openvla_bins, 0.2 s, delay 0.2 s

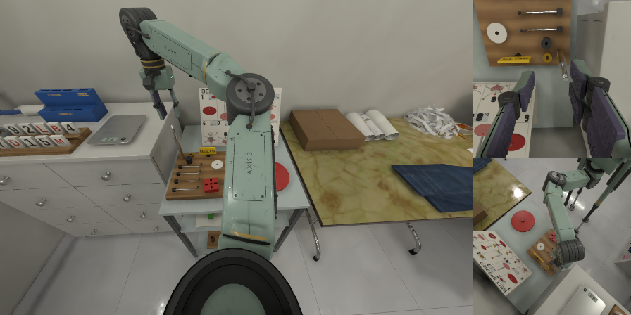R -245 -165 578, 1 71 70, -100 1 -1, 40. Base. Head -3 45. Camera 587, 0 -70 -71

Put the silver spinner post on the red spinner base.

127 134 136 128 128 128 84 128 128 128 128 128
